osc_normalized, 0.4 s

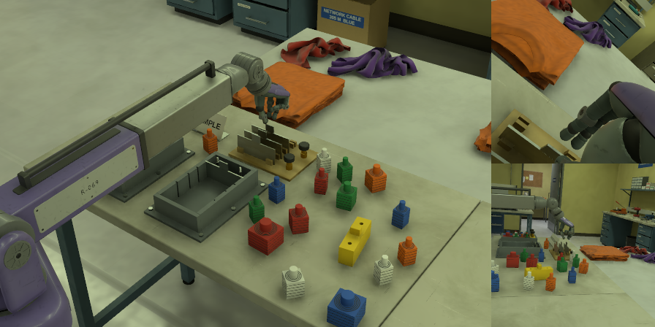R 844 331 111, -1 0 -100, 92 38 -1, 15, tips 15 33 122, 23 63 123, 7 63 123, -8 31 78, -18 32 70. Base. Camera 2 -1077 1115, 39 72 -58, 87 -50 -3

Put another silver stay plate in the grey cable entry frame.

[0.026, 0.011, -0.040, 0.000, 0.000, 0.000, 0.67, 0.000, 0.000, 0.000, 0.000, 0.000, 0.000, 0.000, 0.000, 0.000, 0.000, 0.000, 0.000, 0.000, 0.000, 0.000, 0.000, 0.000, 0.000]
